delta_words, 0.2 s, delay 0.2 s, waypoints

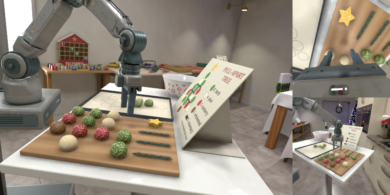R -44 223 620, -1 100 0, 41 0 -91, 60. Base. Camera 303, 3 28 96, 99 -10 0

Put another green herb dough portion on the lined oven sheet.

R right 2 down 3 near 97 ccw 2 B500500500
